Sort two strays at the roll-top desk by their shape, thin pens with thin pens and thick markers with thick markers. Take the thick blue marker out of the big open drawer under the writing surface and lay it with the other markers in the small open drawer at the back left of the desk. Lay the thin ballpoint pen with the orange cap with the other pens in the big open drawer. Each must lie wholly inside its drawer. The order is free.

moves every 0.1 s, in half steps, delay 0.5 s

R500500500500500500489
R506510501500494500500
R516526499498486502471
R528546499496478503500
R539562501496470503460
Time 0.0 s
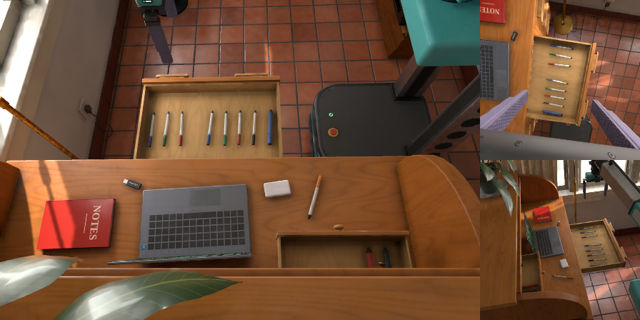C566 R457652401500600500502500600128e480588407

R543570503494466503465
R547572502495464505471
R549572502495464505500
R549572502496464503487
R549572502496464503500
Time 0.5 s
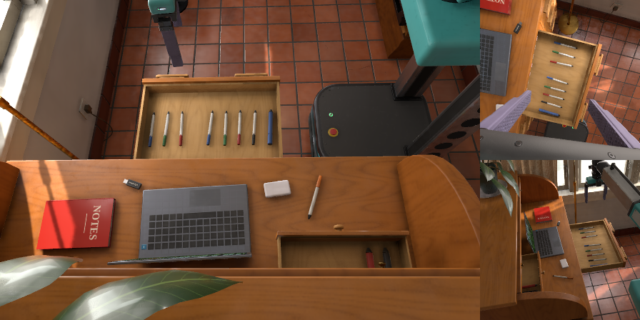C566 R461659401499600498490502599105e484593408

R549574502494464503490
R551572503494462503500
R553572503496462501491
R553574503496464501500
R553574503496464503495
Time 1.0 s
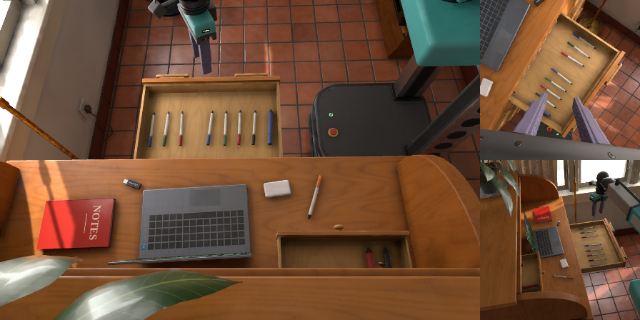C566 R474679401497600493457505590052e499610413

R556572505496464503500
R557572502496464501497
R557572502496464501500
R558572504496464501500
R560572504496464501500
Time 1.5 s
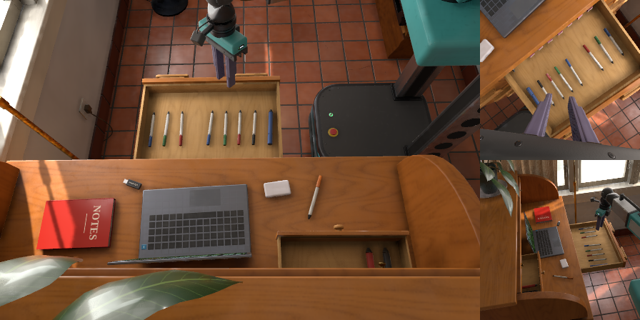C566 R488699402498599488429507570028e512628417

R560572504496462499500
R560570504496464499500
R558568504498466500500
R549558504498470500500
R537542502498478500500
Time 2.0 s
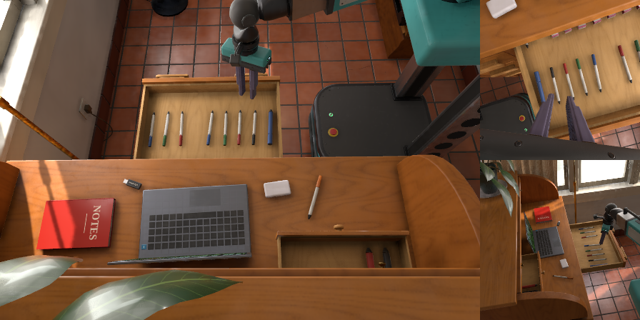C566 R504718403501599484410508542025e526645421

R521524503498488500500
hold
hold
hold
R500500500
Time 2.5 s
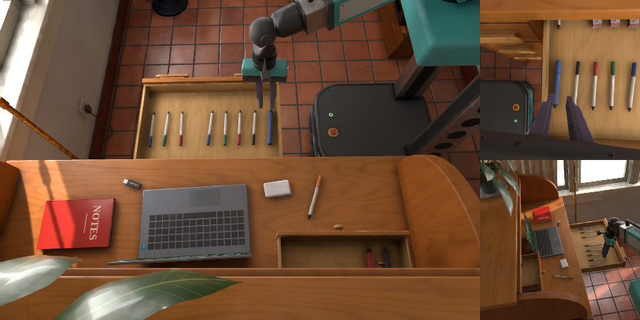C566 R518736404506598482401509512025e536660423

R500502500
R500510500492500499500
R500518502484500501500
R503522504480502501500
R503528504478502502500
R503536504478502502500
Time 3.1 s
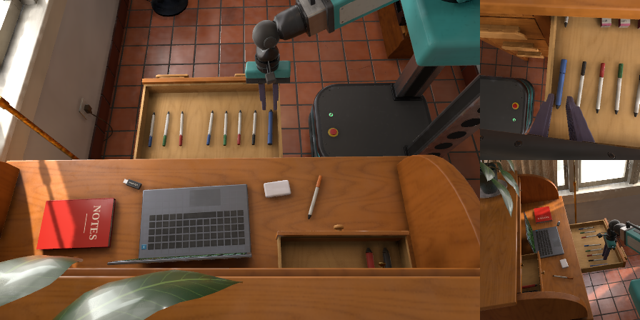C566 R520738404507598482401509509025e539663424

R503544504482502501500
R504548501490502502500
R504548501
R504540499
R502530500
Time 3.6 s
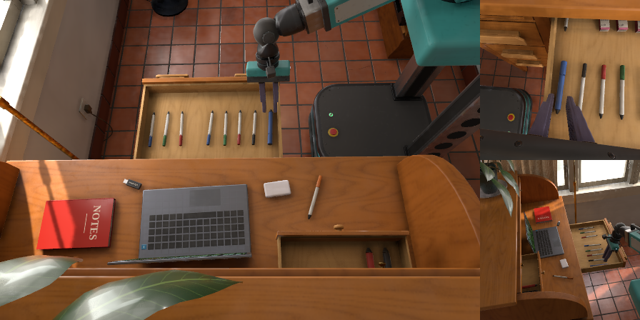C566 R521744405506594466401509508025e539669432

R502514500
hold
hold
R500500500500500500475
hold
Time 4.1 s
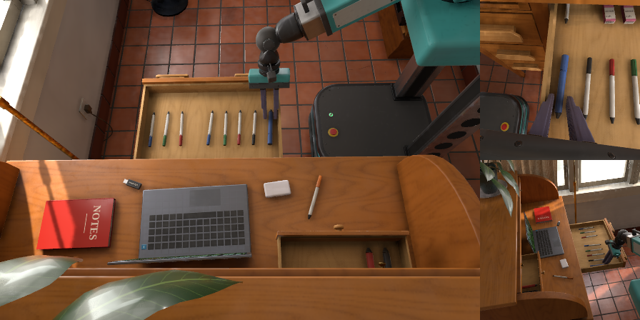C566 R522756405505592460401509509025e541680437

hold
hold
hold
hold
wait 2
R498476500502500500500
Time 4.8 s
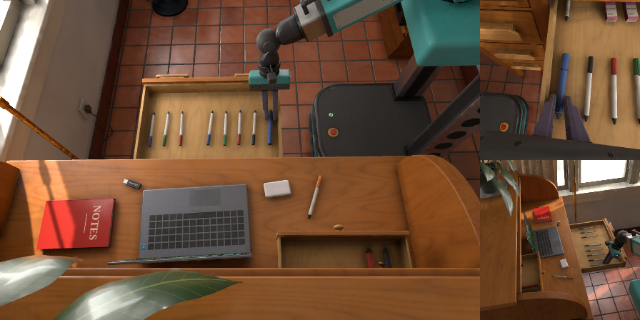C566 R522757405504592460401508509017e541682436

R496448499506498499500
R494422491512498500500
R496408478514498500500
R499404460510498500500
R502408443504498501500
R503412437500500502500
R503412435500500502500
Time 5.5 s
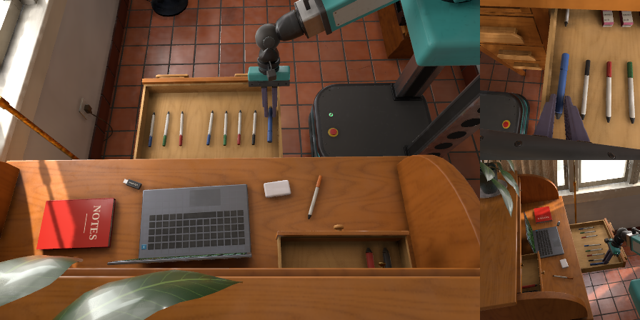C566 R521750405505593463401509508016e541677435

R503412433501498504500
R505412432
R508414430498498502500
R510418425500498502500
R513424423500498502500
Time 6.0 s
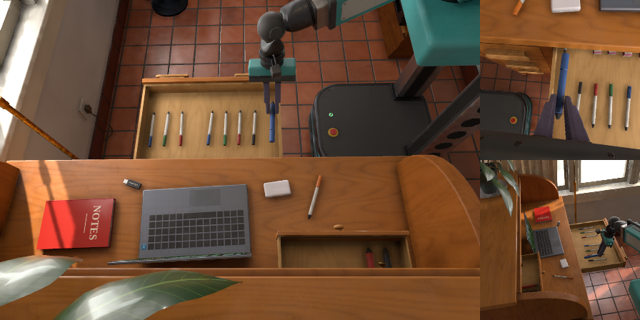C566 R521725392504595470401506508016e542655422

R518430418500498502500
R524438413500498502500
R527444410502498502500
R531452407502498502500
R537458406502498502500
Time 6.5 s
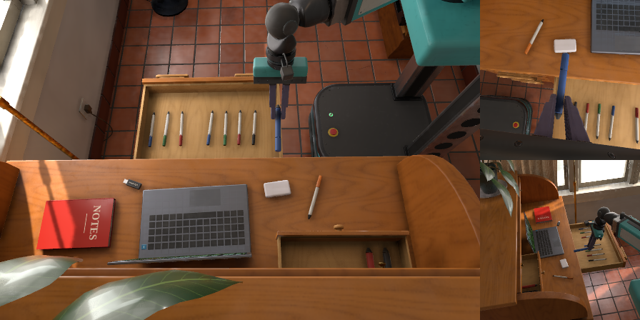C566 R523702373501596472400503506016e544636406

R540468404
R544476403502498500500
R546484403504498499500
R548490402
R550494402502498500500
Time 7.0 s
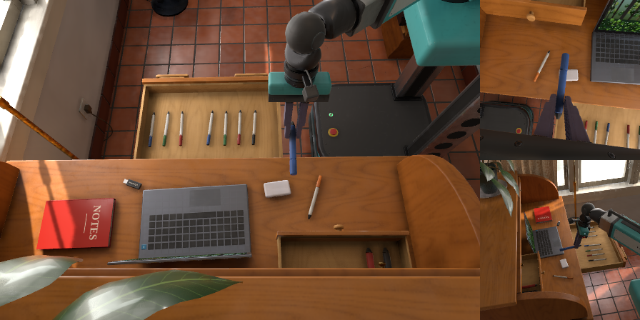C566 R530686349500597475400501505016e549622385

R551496404502498500500
R549498406502498500500
R546498413502500500500
R537498431502500500500
R524500453
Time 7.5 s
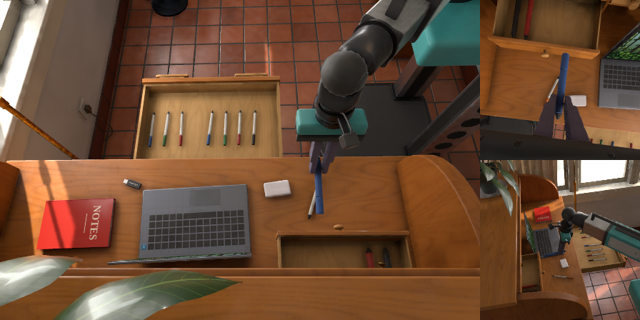C566 R543681323500598478400500504016e558616360

R512500476500498500500
hold
hold
hold
hold
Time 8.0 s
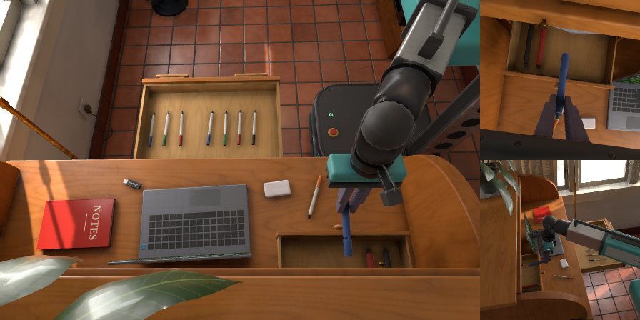C566 R554681301500598481400500503016e567615336

R499514484506500499500
R500528464512500500500
R498542443518500501500
R497548436522500500500
R497546438518500499500
